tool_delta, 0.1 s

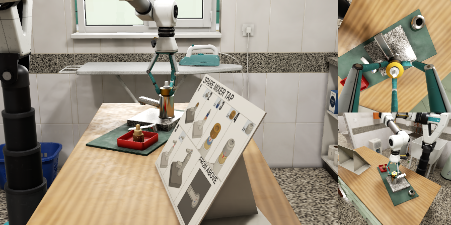R -11 351 1564, 0 100 0, 99 0 10, 43, tips 0 -27 199, 24 14 199, -25 14 199. Camera 484, 0 27 96, 100 0 0

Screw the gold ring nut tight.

R500500499500500577485t500519495i475488491m525485491
